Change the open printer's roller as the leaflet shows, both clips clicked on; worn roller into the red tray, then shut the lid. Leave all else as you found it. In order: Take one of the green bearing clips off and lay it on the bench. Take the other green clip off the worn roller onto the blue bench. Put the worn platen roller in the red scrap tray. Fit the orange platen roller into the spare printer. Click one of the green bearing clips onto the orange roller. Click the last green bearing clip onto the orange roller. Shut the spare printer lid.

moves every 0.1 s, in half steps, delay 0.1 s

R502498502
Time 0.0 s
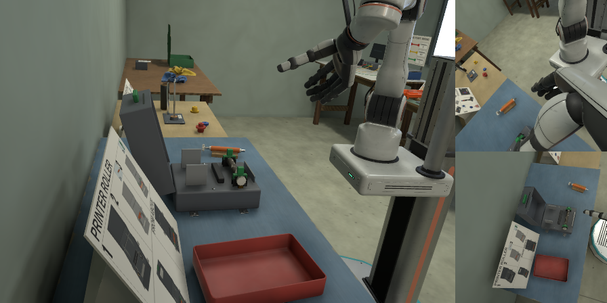C521 R553539502426557536563541566136t521485675i530648677m506649678r482650673l460647646e633484542

Ri499500500m500497500
Ri497500500m500473498r500485502l500497502
Ri494500500m501438479r501441491l502469509
Ri493500499m502425446r502417458l509424494
Rm503448440r503433425l510415454
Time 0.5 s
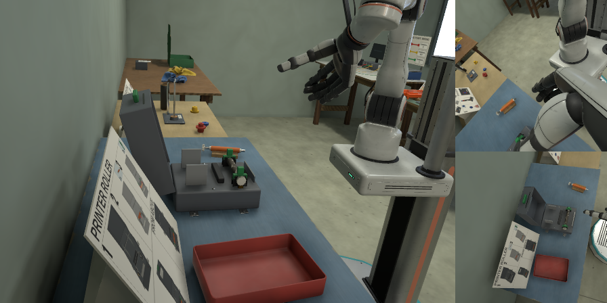C521 R553539502426557536563541566125t521485675i526648677m506614673r482623674l461636651e633484542

R499500504m502479459r502471437l506449436
Rm501496485l501488453
Rm500499491r501500493l500502483
Rr501500497l501500495
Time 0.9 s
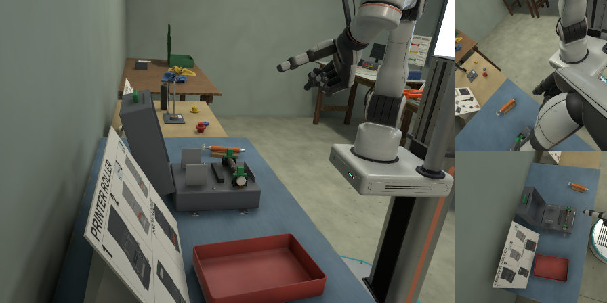C521 R553539502426557536563541566097t521484675i522643678m509562612r485557597l469554593e632484542

R502502502l501500497
R502512502l501500497e500514500
R502526502e500530500
R500538502l500501498e500540500
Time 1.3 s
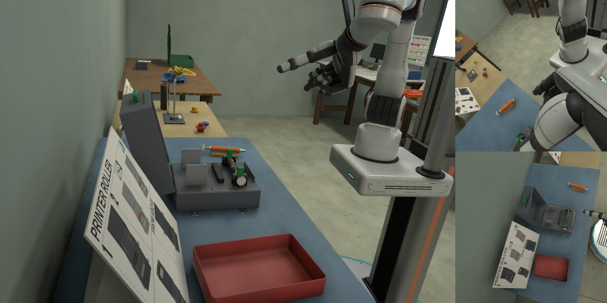C521 R553540502426557536563541566097t521484675i522643678m509562606r486557594l470554587e632485542

R500548502e500542498
R502552502e498542498
R502544502e500542500
R500538502e500542500
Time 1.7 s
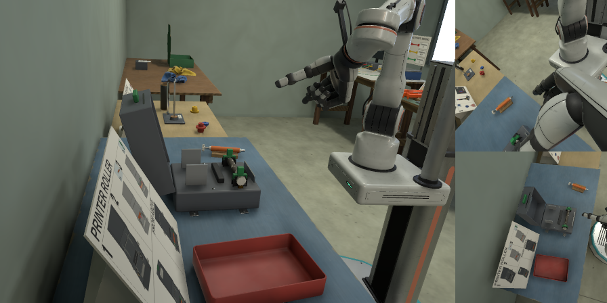C521 R553551502426557536563540566097t521484675i522643678m509562606r486557594l470555585e632494542

R499538504e500542500
R499542504e500542500
R502540502e500542500
R502540502e500542500
